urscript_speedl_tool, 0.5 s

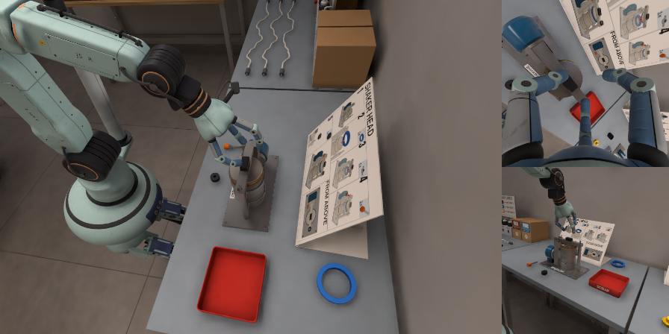R -58 485 404, 53 84 -9, 27 -27 -92, 59, tips 0 -37 146, 32 19 146, -33 19 146. Camera 731, -8 81 58, 100 9 0

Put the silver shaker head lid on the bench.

speedl(in_tool([-0.014, -0.008, 0.026, -0.02, 0.01, 0.02]), a=5)
rq_move(149)
set_thumb([0.000, 0.000, 0.000])
set_index([0.000, 0.000, 0.000])
set_middle([0.000, 0.000, 0.000])
